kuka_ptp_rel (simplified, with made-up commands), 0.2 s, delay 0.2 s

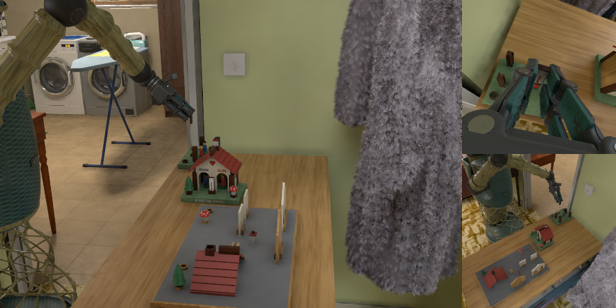R joints 141 -9 59 102 89 64 115, 686 260 994, 73 -10 -67, -13 -99 0, 15. Torso joints 474. Camera 901 -1570 1469, -3 94 -33, 100 2 -2

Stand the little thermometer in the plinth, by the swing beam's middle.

PTP_REL {A1 -2.10, A2 -1.89, A3 -1.54, A4 0.19, A5 -2.46, A6 -0.60, A7 3.38}
GRIP(9.0)
